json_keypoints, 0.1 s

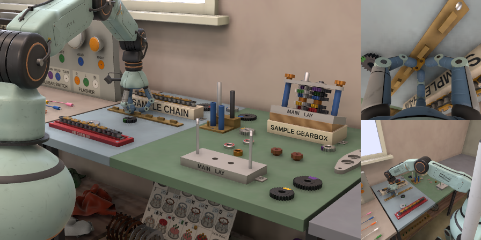R 595 272 6, 1 1 -100, 100 10 1, 21, tips 0 -17 133, 16 9 133, -17 10 133. Base. Camera -635 -969 480, 73 62 -28, 64 -77 -1
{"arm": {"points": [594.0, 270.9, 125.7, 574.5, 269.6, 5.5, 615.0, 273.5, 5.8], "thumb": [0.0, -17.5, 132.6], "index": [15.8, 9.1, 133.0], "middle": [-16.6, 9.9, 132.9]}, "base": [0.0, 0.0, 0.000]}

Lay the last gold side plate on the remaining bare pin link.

{"arm": {"points": [593.6, 271.1, 124.9, 575.3, 269.8, 4.8, 613.3, 273.5, 5.0], "thumb": [0.0, -13.5, 132.6], "index": [15.8, 9.1, 132.0], "middle": [-18.1, 10.1, 132.4]}}
